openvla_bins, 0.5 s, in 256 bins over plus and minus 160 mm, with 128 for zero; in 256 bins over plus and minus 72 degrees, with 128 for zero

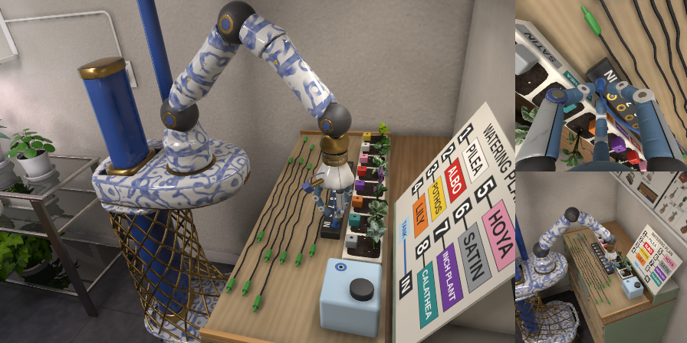R 199 104 948, 11 87 49, -11 -48 87, 19, tips 0 -18 147, 15 9 147, -15 9 147. Base. Camera 661, -11 -86 -50

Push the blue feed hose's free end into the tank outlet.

124 86 84 128 128 128 85 128 119 128 135 133 128 120 133 128 128 128 128
